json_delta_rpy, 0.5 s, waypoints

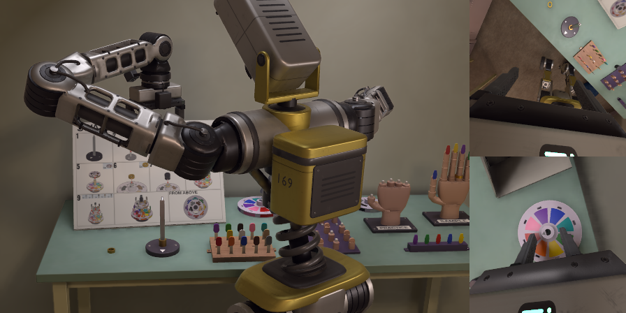R 504 -336 52, 27 42 -87, 84 -54 0, 46. L 295 171 365, 0 0 -100, 0 -100 0, 110. Base. Camera -931 850 774, 76 -57 -31, -59 -81 3

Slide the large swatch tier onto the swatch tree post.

{"right": {"position": {"x": 5.8, "y": 10.0, "z": -21.3}, "rotation": {"roll": 0.1, "pitch": 0.1, "yaw": 0.1}}, "left": {"position": {"x": 0.5, "y": -0.3, "z": -0.1}}, "base": {"forward": 0.4, "left": 0.0, "turn_left": 0.0}}
